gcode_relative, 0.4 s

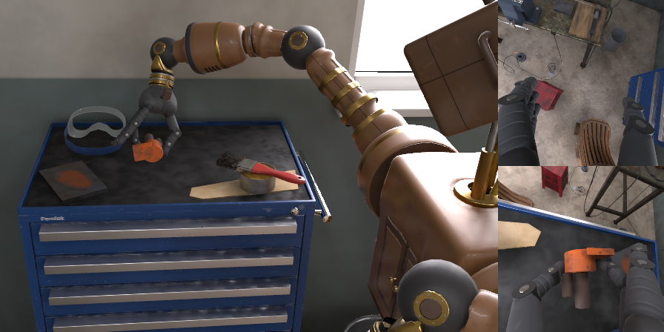R 593 -504 97, 16 56 -81, 94 18 30, 41, tips 0 -32 144, 23 83 143, 0 27 146, -23 84 143. L 415 369 166, 51 4 -86, 19 -98 7, 126, tips 0 76 145, 23 -74 147, 0 -74 147, -23 -74 147. Camera 550 768 744, -13 -87 -48, -99 12 5

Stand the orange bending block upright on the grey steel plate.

T1 G91 G1 X19.5 Y1.9 Z-0.8 A-11.8 B-10.2 C12.7 S26.5
